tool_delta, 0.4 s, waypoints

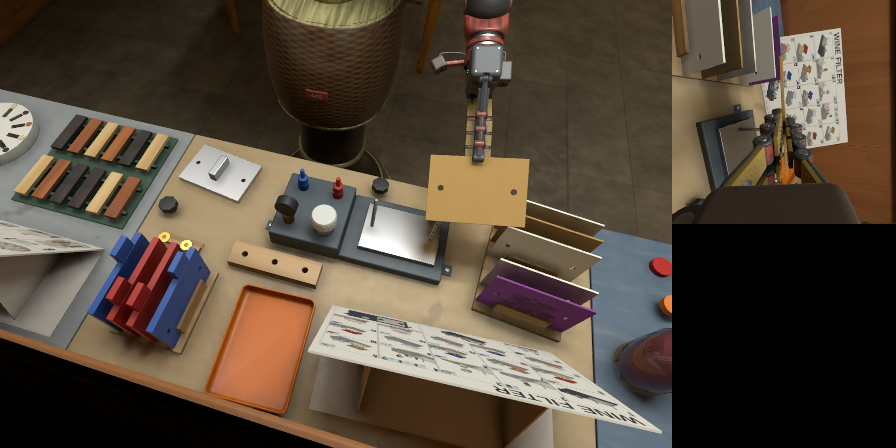R 262 562 474, -8 45 -89, -20 -88 -42, 3. Base. Camera 785, 1 87 50, 100 -2 0

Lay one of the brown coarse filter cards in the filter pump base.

R393467527447485485497 B500500500
